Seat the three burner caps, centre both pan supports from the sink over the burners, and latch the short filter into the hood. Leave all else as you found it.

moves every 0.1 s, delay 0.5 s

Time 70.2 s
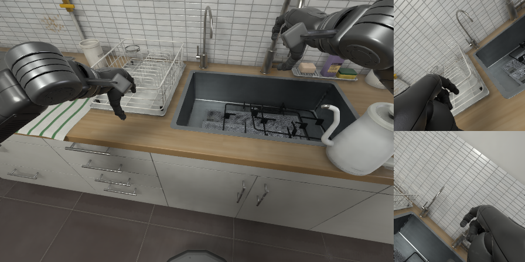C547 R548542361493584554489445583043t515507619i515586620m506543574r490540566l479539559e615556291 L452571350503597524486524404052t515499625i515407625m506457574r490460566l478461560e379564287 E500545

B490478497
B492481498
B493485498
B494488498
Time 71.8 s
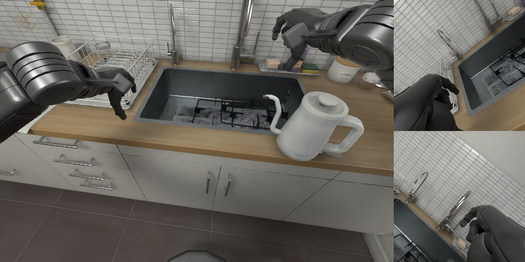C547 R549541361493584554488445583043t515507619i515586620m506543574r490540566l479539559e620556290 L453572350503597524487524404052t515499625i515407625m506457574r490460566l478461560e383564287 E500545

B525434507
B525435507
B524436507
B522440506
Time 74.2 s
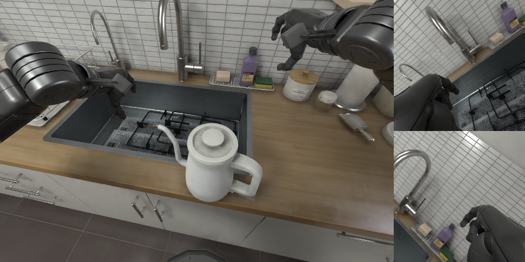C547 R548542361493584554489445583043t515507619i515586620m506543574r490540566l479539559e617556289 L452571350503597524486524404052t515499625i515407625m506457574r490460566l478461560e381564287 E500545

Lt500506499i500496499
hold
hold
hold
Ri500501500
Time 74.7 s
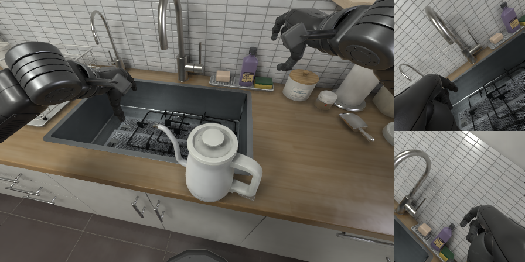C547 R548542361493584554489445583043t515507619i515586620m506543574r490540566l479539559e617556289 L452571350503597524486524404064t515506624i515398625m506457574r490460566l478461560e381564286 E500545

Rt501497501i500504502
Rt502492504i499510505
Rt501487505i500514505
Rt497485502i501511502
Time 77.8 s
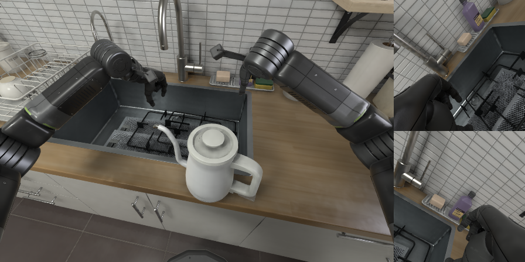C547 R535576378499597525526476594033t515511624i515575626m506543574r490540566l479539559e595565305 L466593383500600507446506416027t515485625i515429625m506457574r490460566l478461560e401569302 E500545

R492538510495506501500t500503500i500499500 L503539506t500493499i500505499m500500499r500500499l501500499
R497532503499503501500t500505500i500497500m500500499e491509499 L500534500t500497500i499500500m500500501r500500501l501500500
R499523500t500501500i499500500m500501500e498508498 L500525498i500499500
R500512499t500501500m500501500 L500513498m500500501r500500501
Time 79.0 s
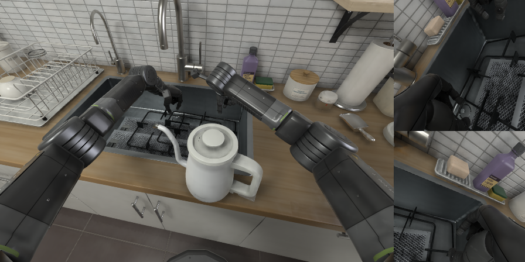C548 R526613392496600501552501585015t515526624i515568625m506544575r490540566l479539559e569575312 L474623402496600501428498431014t515474625i515433625m506457575r490460566l479461560e432572313 E500545

R500519499e482548496 L499519499e504538501
R500511499e480537495 L500510499e505528501
R500501498e481522495 L500501499e506515500
R501503500 L500502500e501498501
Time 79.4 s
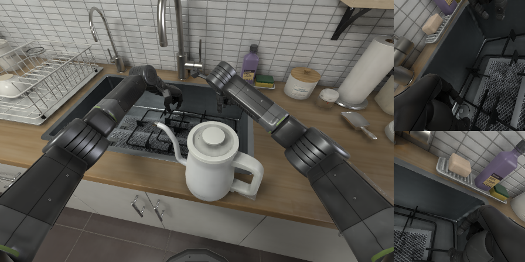C548 R526613391496600500552502585015t515526624i515568625m506543575r490540566l479539559e567577310 L475624401496600500428498431014t515474625i515433625m506457575r490460566l479461560e433573312 E500545

R503501501 L499511498
hold
hold
hold
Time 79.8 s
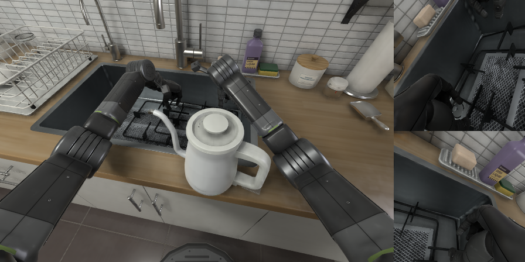C550 R526611388496600501552502585015t515526624i515568625m506543575r490540566l479539559e561587306 L475621398497600501428498431014t515474625i515433625m506457575r490460566l479461560e435580309 E500545

hold
Re507492504
Re515483507
R501498500e519477509
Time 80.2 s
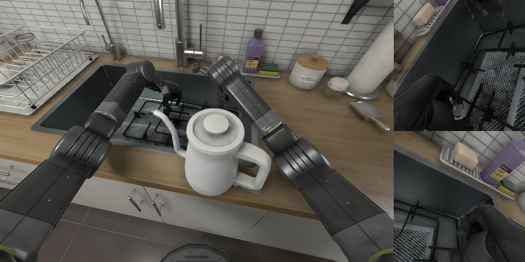C550 R526612388496600500552502585015t515526624i515568625m506543575r490540566l479539559e561587306 L474623398496600500428498431014t515474625i515433625m506457575r490460566l479461560e435580309 E500545

Re517476509
Re515475508
Re513473507
Re511472507
Re509472506
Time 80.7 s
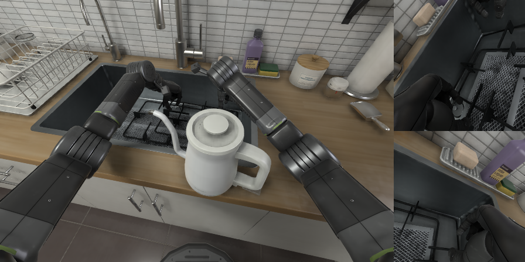C550 R526612388496600500552502585015t515526624i515568625m506543575r490540566l479539559e564585306 L474623398496600500428497431014t515474625i515433625m506457575r490460566l479461560e435580309 E500545

Re507472506
Re505470505
Re502471505
Re500470504
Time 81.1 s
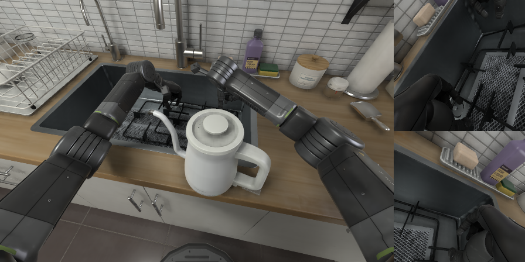C550 R526612388496600501552501585015t515526624i515568625m506543575r490540566l479539559e571574310 L474623398496600500428497431014t515474625i515433625m506457575r490460566l479461560e434580309 E500545

Re498471503
Re496470502
R500498499e494474502
Re495485501
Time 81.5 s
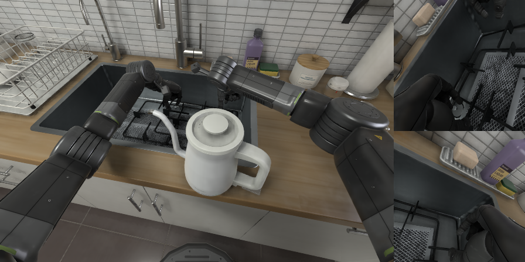C550 R526612388496600500552502585015t515526624i515568625m506543575r490540566l479539559e574562312 L474623397496600500428497431014t515474625i515433625m506457575r490460566l479461560e434580308 E500545

hold
hold
hold
hold
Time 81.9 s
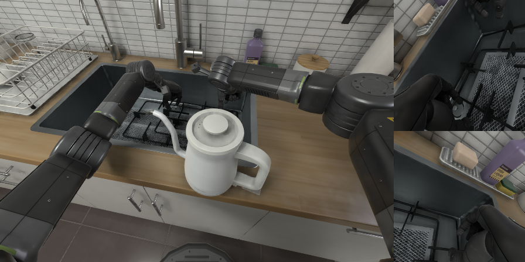C550 R526612388496600500552502585015t515526624i515568625m506543575r490540566l479539559e574550313 L474623397496600500428497431014t515474625i515433625m506457575r490460566l479461560e434580309 E500545

Le497494502
Le492489503
Le490486504
Le490486504
Le492486504
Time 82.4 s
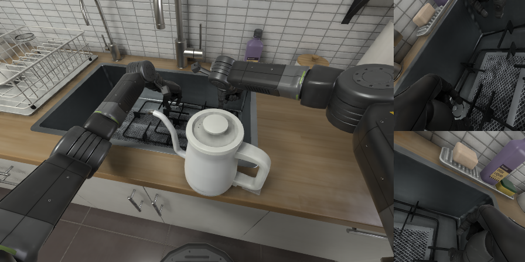C550 R526612388496600500552502585015t515526624i515568625m506543575r490540566l479539559e573546314 L474623398496600500428497431014t515474625i515433625m506457575r490460566l479461560e434580309 E500545

L500498499e493486504
R501498499 Le495485504
Le496485504
Le497484504
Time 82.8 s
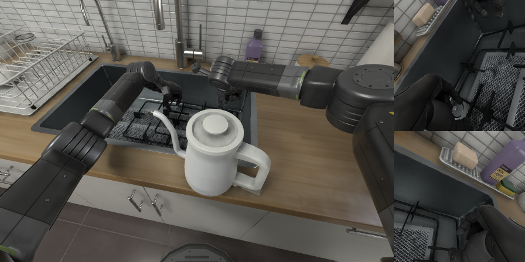C550 R526612388496600500552502585015t515526624i515568625m506543575r490540566l479539559e573546314 L474623398496600500428497431014t515474625i515433625m506457575r490460566l479461560e431577309 E500545

Le498485504
Le499485503
Le500486503
hold
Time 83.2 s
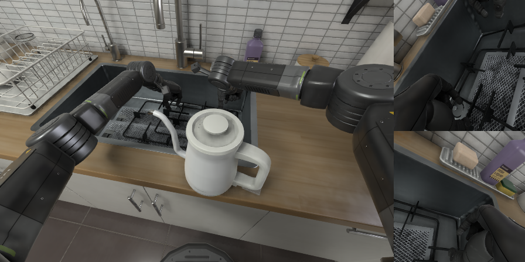C550 R526612388496600500552502585015t515526624i515568625m506543575r490540566l479539559e573546313 L474623397496600500428497431014t515474625i515433625m506457575r490460566l479461560e428571311 E500545

hold
hold
hold
R500506498 L500505498
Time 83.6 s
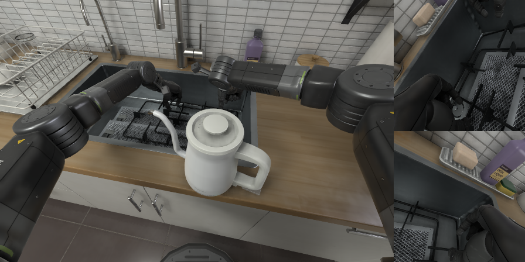C550 R526612388496600500552502585015t515526624i515568625m506543575r490540566l479539559e574546313 L474623398496600500428497431014t515474625i515433625m506457575r490460566l479461560e426565312 E500545

R500514498 L501511497500500499500
R500521497500500499500 L502515496
R500523498 L502514497500500499500
R500526497 L501512498
R501525497 L501511498
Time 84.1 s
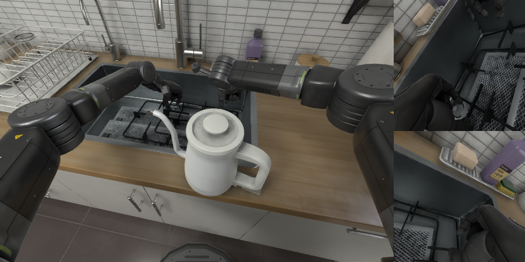C550 R526612388496600500552502585015t515526624i515568625m506543575r490540566l479539559e574546313 L474623397496600500428497431014t515474625i515433625m506457575r490460566l479461560e425563312 E500545

R501522497501500499500 L500511498
R500518498 L500509498
R499514499e493507501 L500505498
R500512499 L500503498t500499500e503499501
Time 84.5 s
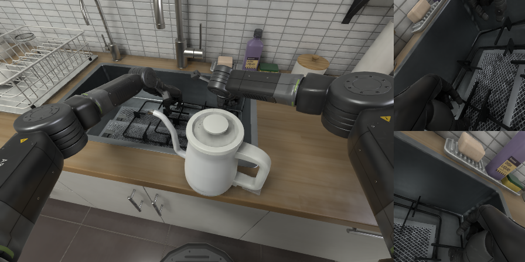C550 R526618387497600500552502585015t515526624i515568625m506543575r490540566l479539559e572550314 L475628397497600500428498431014t515474625i515433625m506457575r490460566l479461560e426566312 E500545

R501512499
R500511499
R500507499 Lt501499500
R500504499
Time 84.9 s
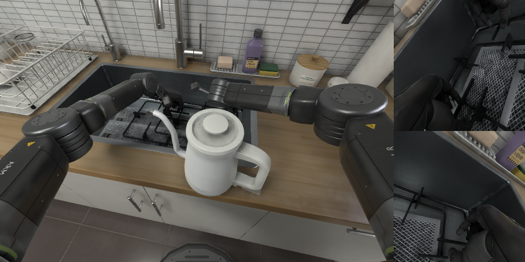C550 R526628386498600501552501585015t515526624i515568625m506543575r490540566l479539559e571556314 L475633397498600500428498431014t515474625i515433625m506457575r490460566l479461560e428569311 E500545

hold
Rt500502501i500497500 Lt501497500i500502500
Rt501504500i501495500 Lt501495500i500504500
Ri501494500
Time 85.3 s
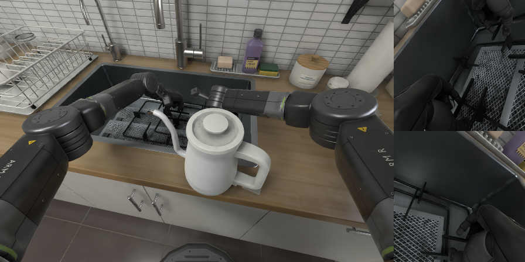C550 R526634387498600501552500585015t515526624i515568625m506543575r490540566l479539559e570558314 L475633397497600500428498431014t515474624i515433625m506457575r490460566l479461560e428568312 E500545

Rt501505500i501494500 Lt500495500i500504500
Rt501505500i500495500 Lt500494500i500504500
Rt500503500i500495500 Li500504500
Rt500503500i500494500 Lt500493499i500505500
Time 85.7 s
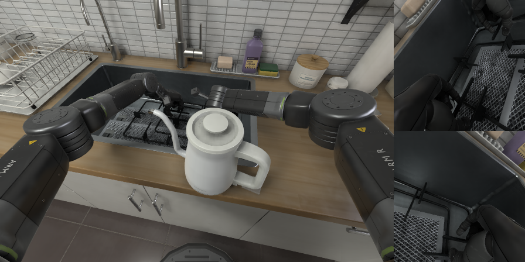C549 R526634387497600501552501585014t514526624i515567626m506543575r490540566l479539559e570558314 L475633397497600500428498431013t515473624i516433625m506457575r490460566l479461560e428568313 E500545

Rt500504500i501494500 Lt500493499i500505500
R501498499500500500500i501494500 Lt500495500i500505500
Rt500504500i501495499 Lt500496500i500505500
R500498498t500504500i500499499 Lt500496500i500505500
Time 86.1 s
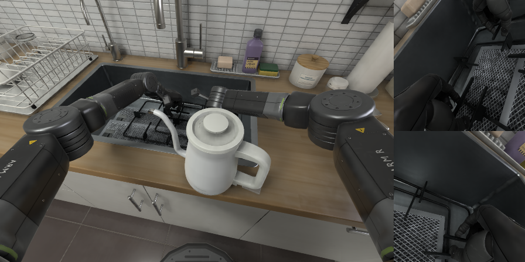C550 R526635387498600501552501585005t515532624i516560626m506543575r490540566l479539559e569559314 L475633397497600500428498431009t515471625i516438625m506457574r490460566l479461560e428568312 E500545

Rt500504500 Lt500495500i500501500
Rt500504500 Li500500499
Rt500501500i500499500 Lt501494498i502511497r500500499
Rt501516493i503482492m500500498r500500499l500500499 Lt502479490i505526488m500500497r500500497l500500498
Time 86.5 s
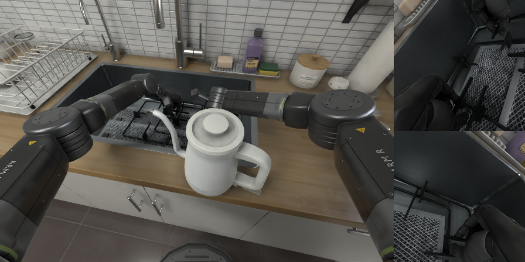C550 R526635386498600501552501585000t515536624i516555626m506543575r490540566l479539559e570559313 L475634396498600500428498431000t515464624i516443626m506457574r490460566l479461560e428568311 E500545

Rt504532483i507467481m500500497r500500497l501500497 Lt505464479i509539477
Rt506542473i508459470m500500497 Lt506457472i510542470m500500497r500500497l500500497
Rt507538475i505464473m500500497r500500497l501501497 Lt506458473m500500497r500500497
Rt511531479i506471477m500500497r500500497l501501497 Lm500500497r500500497l501500497
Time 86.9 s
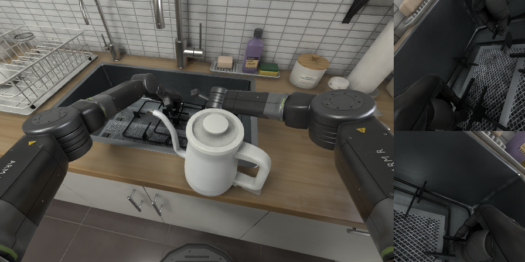C550 R526635386498600500552501585000t515539625i516554625m506543575r490540566l479539559e570559313 L475634397498600500428498431000t515461625i516445627m506457574r490460566l479461560e428568311 E500545

R501497499i505477482m500500497 Lm500500497r500500497
R501496499i505477483m500500497r500500497l500500498 L501497498i510541470m500500497r500500497l501499498
Rm500500497r500500497l500500498 Lm500500497l500500498
Rm500500497l500500498 Lm500500497r500499497l500500498
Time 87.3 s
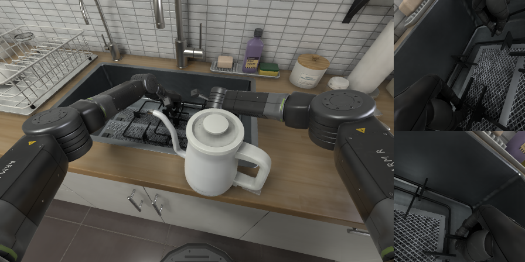C550 R526635386498600500552501585000t510549620i519543621m506543572r490540564l479539557e570559313 L475634396498600500428498431000t516459624i517451625m506457572r490460564l479461558e428568311 E500545

L500497498m500500497l500500498
Rt512528482i505477482m500500497r500501498l500501499
R500495499 L500494498m500499498r499499499l500499499
R500489499 L500489498
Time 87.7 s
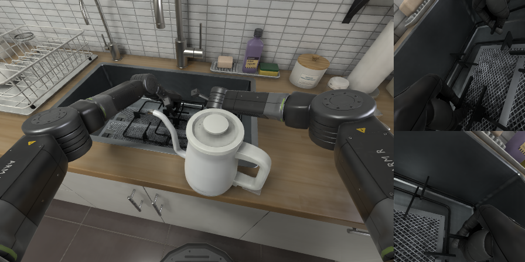C550 R527635386498600501552501585000t509551618i519539619m506544568r490540561l479540554e570559313 L475634396498600500428498431000t517457623i517450625m506457568r491460560l479460555e428568311 E500545

R500483498t513528482i505478483m500500499r499501499l500501499 L500484498r499499499l500499499
R500481498 L500481497m500499499r500499499l500499499
R499478495 L500479494t505461475
R497476492i505479484r500502499 L498477491r500498499
